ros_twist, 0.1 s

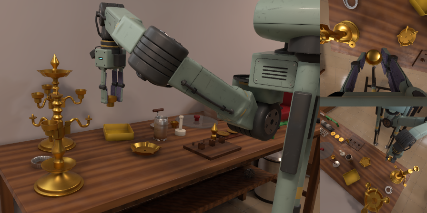R 649 94 259, 0 -1 -100, -9 -100 1, 40. Base. Camera 42 813 467, 49 -84 -24, -85 -52 6

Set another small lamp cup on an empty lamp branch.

twist: {linear: {x: 0.030, y: 0.161, z: 0.074}, angular: {x: 0.02, y: 0.02, z: 0.93}}
gripper: {position: 0.026}
cmd_vel: {linear: {x: 0.000, y: 0.000}, angular: {z: 0.00}}
